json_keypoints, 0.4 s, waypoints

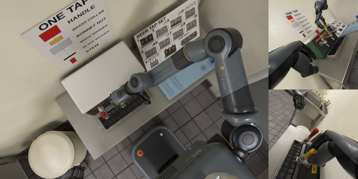R 468 -1 1057, 1 0 -100, 28 96 0, 19, tips 16 24 124, 25 61 126, 6 59 125, -13 40 66. L 331 372 976, 37 -39 -84, -61 59 -54, 22, tips 17 -27 123, 25 -66 124, 6 -66 125, -14 -66 121. Base. Camera 316 44 2107, 15 -13 -98, -65 -76 0
{"right": {"points": [466.7, -1.3, 1177.4, 462.2, -20.1, 1057.4, 473.3, 17.5, 1057.5], "thumb": [16.3, 24.3, 124.1], "index": [24.7, 61.0, 125.7], "middle": [5.6, 59.0, 124.9], "ring": [-13.1, 40.0, 66.4]}, "left": {"points": [286.6, 418.4, 1077.0, 318.3, 384.3, 964.4, 343.7, 359.5, 986.9], "thumb": [16.5, -27.4, 123.2], "index": [25.2, -65.9, 124.5], "middle": [5.6, -65.8, 124.9], "ring": [-14.3, -66.2, 121.0]}, "base": [0.0, 0.0, 0.000]}

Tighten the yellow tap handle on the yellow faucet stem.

{"right": {"points": [467.2, -2.9, 1176.9, 459.0, -8.3, 1056.9, 478.2, 2.1, 1057.0], "thumb": [17.4, 38.5, 120.8], "index": [23.8, 54.3, 122.2], "middle": [5.6, 55.1, 122.0], "ring": [-13.1, 40.0, 63.4]}, "left": {"points": [286.5, 417.0, 1077.2, 317.9, 383.3, 964.3, 343.9, 357.9, 987.4], "thumb": [16.8, -26.8, 122.9], "index": [24.8, -66.0, 124.4], "middle": [5.6, -65.6, 124.7], "ring": [-14.0, -65.9, 121.0]}}
